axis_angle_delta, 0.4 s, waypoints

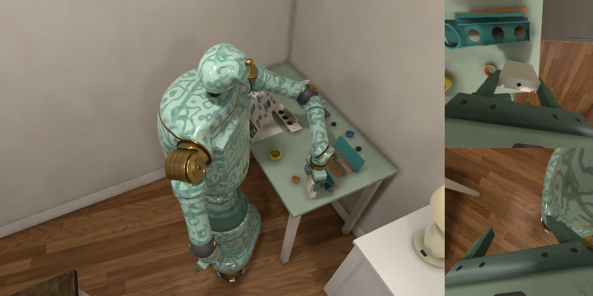R 22 -298 509, -41 -5 -91, 20 97 -15, 110. L 422 110 873, 0 -1 -100, 48 -88 1, 72. Base. Camera 414 -644 1956, -31 56 -77, 91 40 -8

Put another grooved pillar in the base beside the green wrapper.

right position: 0.0 0.0 0.0
left position: -0.6 5.5 7.3; rotation: -0.02 0.03 -1.00 6.4; gripper: 6.2
base: 0.0 0.0 0.0
